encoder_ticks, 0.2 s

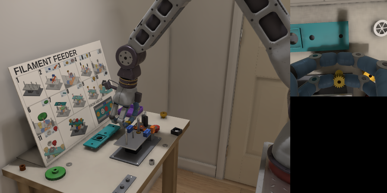R joints -2 30 111 -1 30 94, 845 15 43, 15 0 -99, -3 -100 0, 0, tips 18 -8 131, 18 4 131, -18 15 131, -18 -14 131. Torso joints 383. Base. Camera 396 762 495, 41 -83 -37, -90 -44 -1
2027,2392,3312,2037,2388,3121,0,18,-8,131,18,4,131,-18,15,131,-18,-14,131,383,0,0,2048

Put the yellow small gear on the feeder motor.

1986,2326,3334,2003,2436,3278,0,18,-6,130,18,1,129,-18,11,130,-18,-10,129,383,0,0,2048
